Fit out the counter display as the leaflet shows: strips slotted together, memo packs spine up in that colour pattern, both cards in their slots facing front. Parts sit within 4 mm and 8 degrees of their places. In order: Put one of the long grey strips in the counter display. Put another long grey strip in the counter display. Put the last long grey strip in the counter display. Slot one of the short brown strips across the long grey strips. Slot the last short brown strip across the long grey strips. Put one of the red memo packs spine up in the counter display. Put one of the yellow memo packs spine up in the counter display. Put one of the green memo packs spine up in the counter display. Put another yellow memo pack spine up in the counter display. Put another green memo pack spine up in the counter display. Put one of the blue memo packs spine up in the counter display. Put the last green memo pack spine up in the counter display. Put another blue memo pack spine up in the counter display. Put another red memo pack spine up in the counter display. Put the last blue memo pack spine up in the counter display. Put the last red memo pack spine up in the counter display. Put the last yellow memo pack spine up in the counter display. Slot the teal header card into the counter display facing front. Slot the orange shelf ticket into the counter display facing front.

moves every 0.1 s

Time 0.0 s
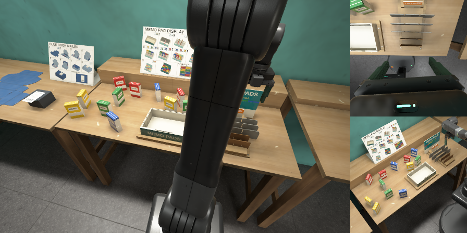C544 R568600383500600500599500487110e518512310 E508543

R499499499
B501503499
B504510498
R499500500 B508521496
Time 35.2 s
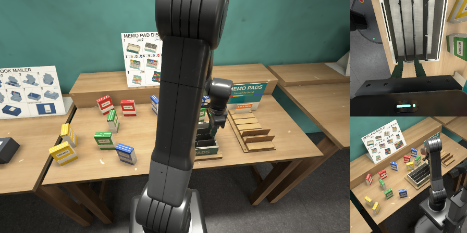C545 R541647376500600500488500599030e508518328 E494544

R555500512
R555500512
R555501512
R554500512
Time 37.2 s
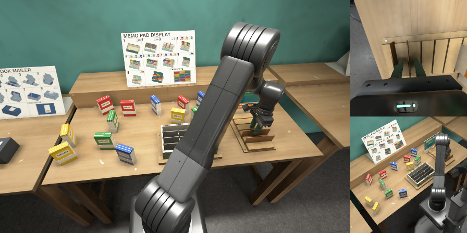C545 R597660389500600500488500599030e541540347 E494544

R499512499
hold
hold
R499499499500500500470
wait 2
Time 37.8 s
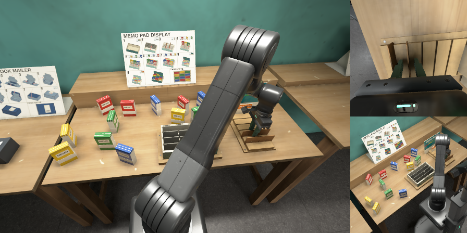C545 R597663389500600500488500599030e542542348 E494544

hold
hold
hold
R499496499
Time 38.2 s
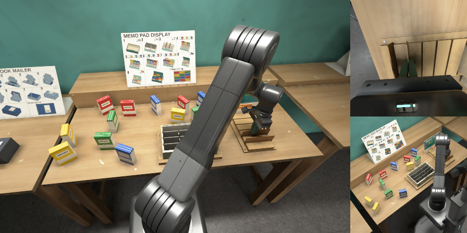C545 R597663389500600500488500599002e542542348 E494544

R499484499
R499470499
R495458499500502500500
R488454498500505500500
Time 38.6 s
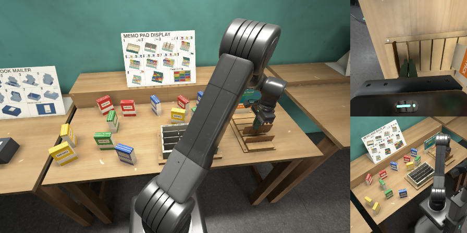C545 R596651389500600500489500599002e538536344 E494544

R476466498500511500500
R466482497500516500500
R461492497500519500500
R460494497500519500500
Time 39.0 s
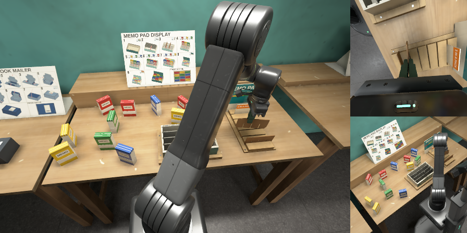C545 R584642388500600500510500599002e528528338 E494544

R459495497500519500500
R459495497500519500500
R459496496500520501500
R460496496500520501500
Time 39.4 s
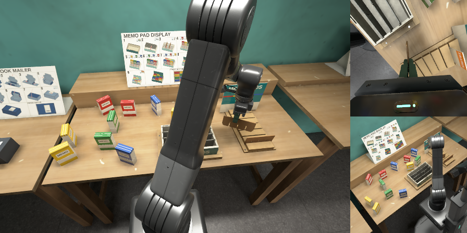C545 R567640387500600500539500592002e519522334 E494544

R460495496500519500500
R459495497500519500500
R459495497500519500500
R460496497500519500500
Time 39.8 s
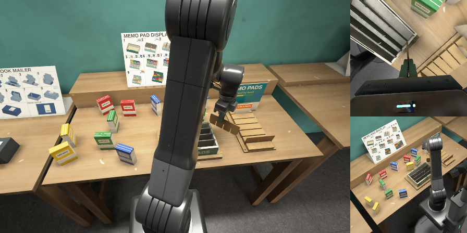C545 R549638386501600500563500577002e509518329 E494544

R460496496500519501500
R459496496500519501500
R459495497500520500500
R460495497500520500500
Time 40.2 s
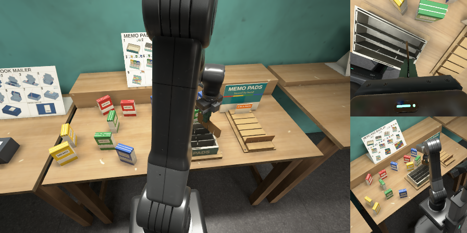C545 R532637385501600500583500556002e501515324 E494544

R460495497500519501500
R460496497500519501500
R460496497500519500500
R461496497501519500500
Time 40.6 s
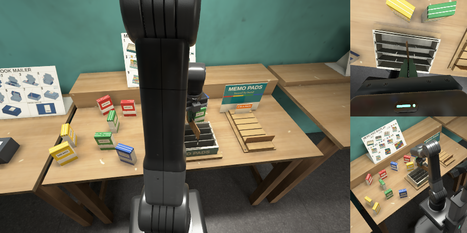C545 R515635383501600500595499530002e495513319 E494544

R467496497501516501500
R476497497500512501500
R487498498500507501500
hold
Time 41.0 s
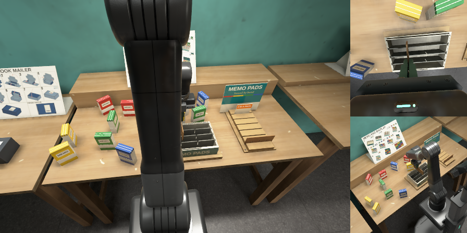C545 R505634382500600500599500513002e492513315 E494544

R500500500500500500500
hold
R500502500
R500513499
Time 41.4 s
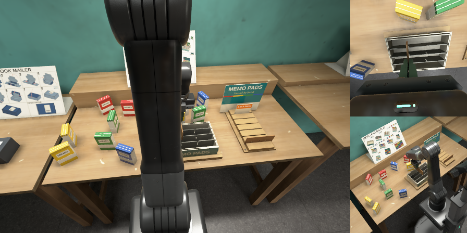C545 R504634383500600500599500512002e492513316 E494544

R500525499
R500529499
R500525500
R500521499
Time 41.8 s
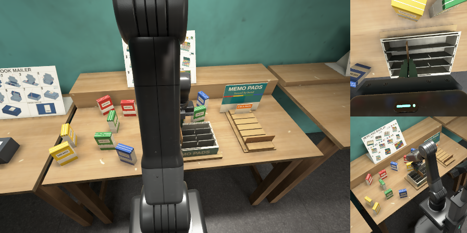C545 R504645382500600500599500512002e491515325 E494544

R500518499
R500516499
R500516499
R500517499
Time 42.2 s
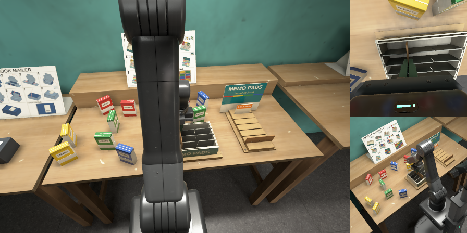C545 R504653382500600500599500512002e491518332 E494544

R500517499
R500517500
R500516500
R500511499
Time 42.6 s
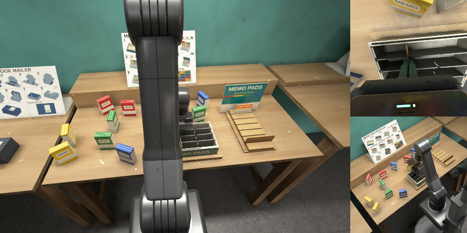C545 R504661383500600500599500512002e491522339 E494544

hold
hold
hold
R500500499499500500512
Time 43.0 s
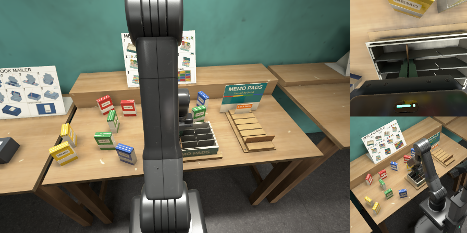C545 R504662383500600500599500512002e491522339 E494544

hold
R500500499500500500500
hold
R500492499
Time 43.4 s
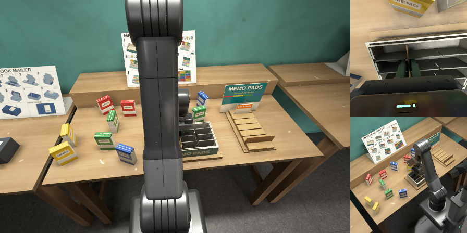C545 R504662382500600500599500512014e491522339 E494544

R500479499
R504470499500498500500
R512469499500494500500
R522477498500489500516
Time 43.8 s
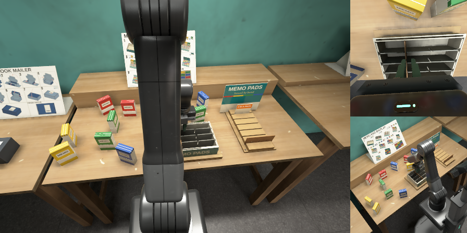C545 R508650383500600500598500518014e492518330 E494544

R532489498500485500500
R537497498500483500500
R539499498500482500500
R539499497500481499500
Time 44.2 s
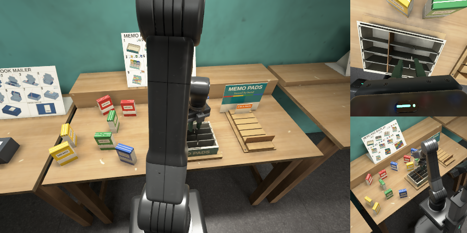C545 R522648382499600500592500539030e499517329 E494544

R540499497500481499500
R539500497500481499500
R539500498500481500500
R539499498500481500500
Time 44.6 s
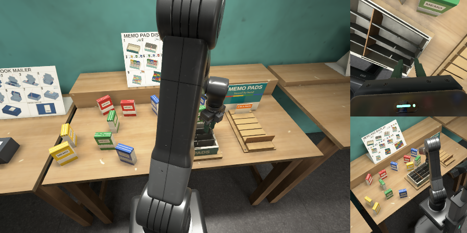C545 R541648381499600500575500566030e507519331 E494544

R539499497500481499500
R539499497500481499500
R539499497500481499500
R539499498500481499500
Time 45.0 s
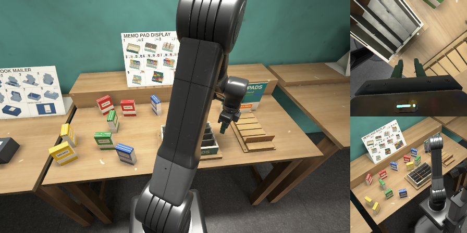C545 R558648380500600500553500585030e515521333 E494544

R538499498500481499500
R538499497500481500500
R539499497500481500500
R539499497500481499500
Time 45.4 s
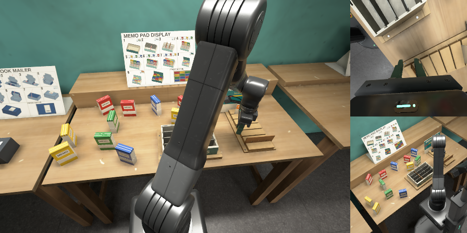C545 R575648380500600500527500596030e524525335 E494544

R538499498500481499500
R538499498500481500500
R539499498500481500500
R534499497500483499500
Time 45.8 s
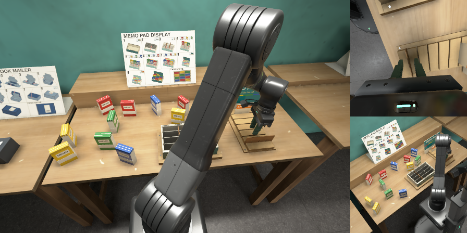C545 R592648379499600500499500600030e533529337 E494544

R527499497500487499500
R517498498500491499500
R507499499
hold
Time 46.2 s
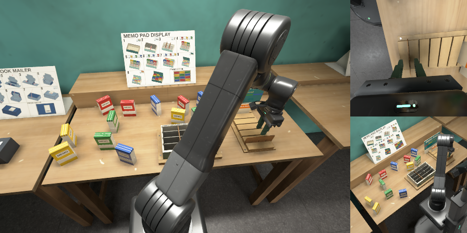C545 R598648379500600500488500599030e538532337 E494544

hold
R499499499
hold
R500501499
R500509499
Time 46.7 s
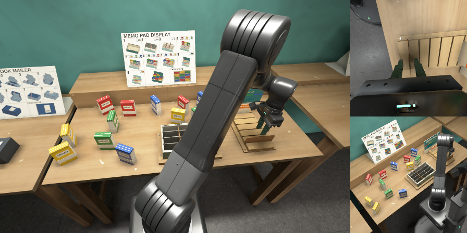C545 R598648379501600500488500599030e538532337 E494544

R499517499
R499522499
R499523499
R499522499501500500500
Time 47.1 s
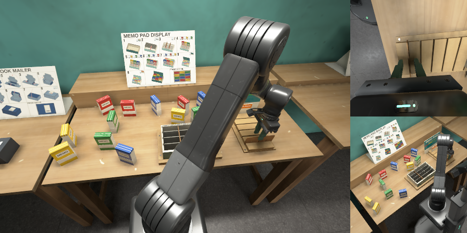C545 R598657379500600499488501599030e541536341 E494544

R499520499
R499512499
hold
hold
R499499500500500500470
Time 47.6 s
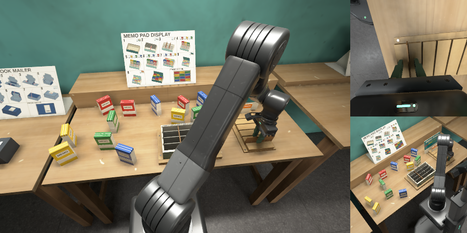C545 R598662379500600500488500599030e543538343 E494544

hold
hold
hold
hold
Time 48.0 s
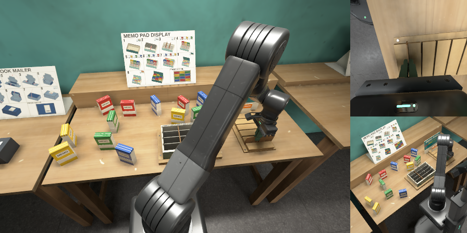C545 R598662379500600500488500599002e543538343 E494544

hold
R500497499
R499486499
R497474499500502500500
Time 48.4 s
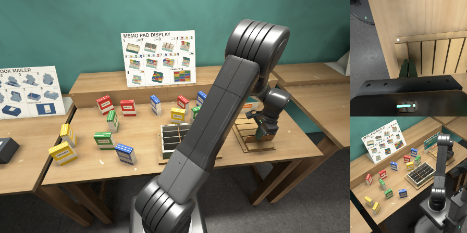C545 R598659379500600500488500599002e542537342 E494544

R490471500500506500500
R482474501500510500500
R475481501500514500500
R471488502500518500500
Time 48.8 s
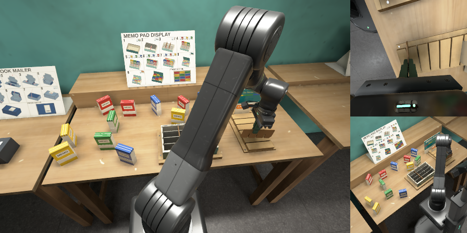C545 R590649379500600500506500600002e535530338 E494544

R469491502500519500500
R468491502500519500500
R468491502500518500500
R469491502500518501500
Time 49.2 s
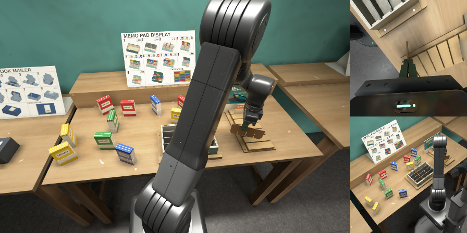C545 R577646381501600500533500594002e526525335 E494544

R470491502500519501500
R469491502500519500500
R469491502500518500500
R470491502500517500500
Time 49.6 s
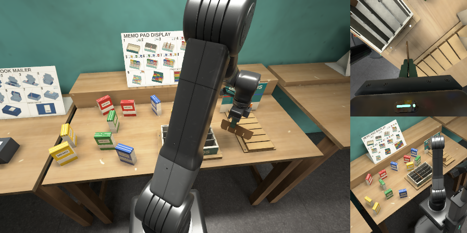C545 R564642382500600500558500582002e518521332 E494544

R470493502500518500500
R470493502500518500500
R469493502500518500500
R468493502500518501500
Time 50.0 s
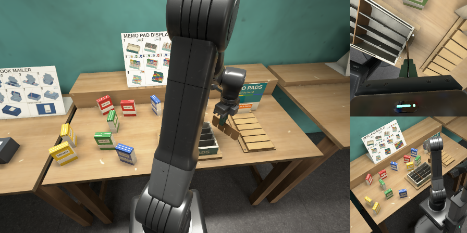C545 R551639383501600500578500563002e511518329 E494544

R468493502501519501500
R469493502500519500500
R468493502500519500500
R468493502500518500500
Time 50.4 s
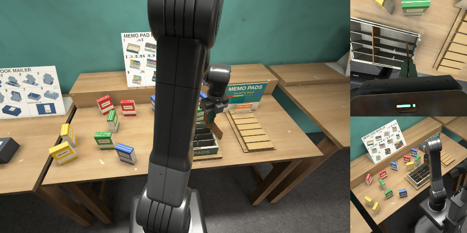C545 R538637384501600500592500539002e504516325 E494544

R469493502500518500500
R470493502500518501500
R474495502500515501500
R481496501500511500500
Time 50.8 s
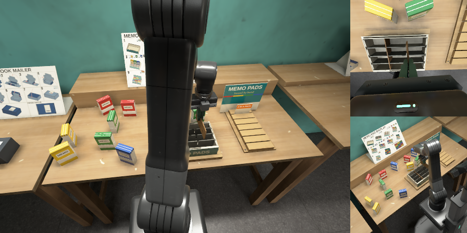C545 R526634385500600500599500516002e499514321 E494544

R490497500500507500500
hold
hold
hold
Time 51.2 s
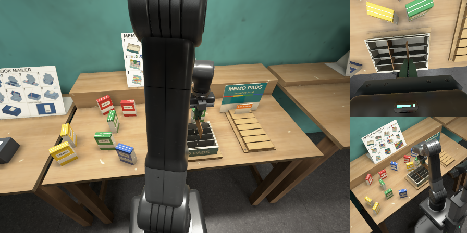C545 R524634385500600500599500512002e498514321 E494544

R499514499
R499527499
R499529500
R500525500501500500500
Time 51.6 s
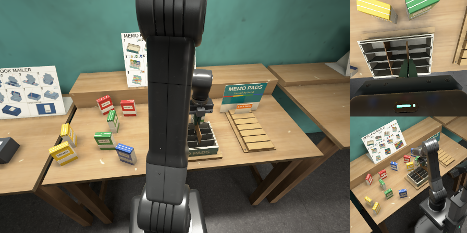C545 R524644385500600499599500512002e499516327 E494544

R500521499
R500518499
R499516499
R500516499
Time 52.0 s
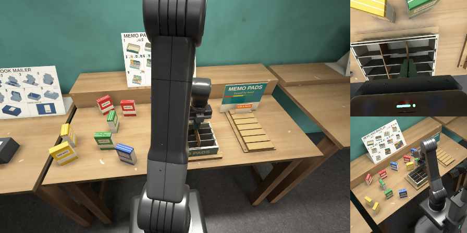C545 R524652385500600500599500512002e500519334 E494544

R500517499
R500517499
R499517499
R499516499
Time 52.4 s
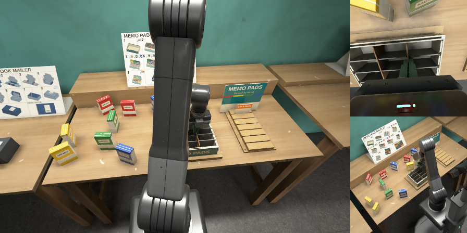C545 R524660385500600500599500512002e501523340 E494544

R500510499
hold
R500500499
hold
R499500499500500500512
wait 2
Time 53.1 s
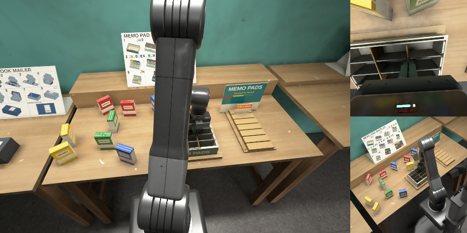C545 R524662385500600500599500511002e501524342 E494544

hold
R500500499
hold
R500497499
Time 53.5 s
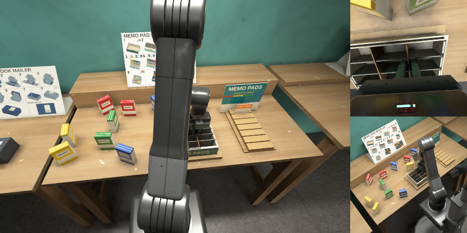C545 R524662385500600500599500512014e502524342 E494544

R500486499
R499475501500499500500
R498467507500497500500
R496467515500495500500
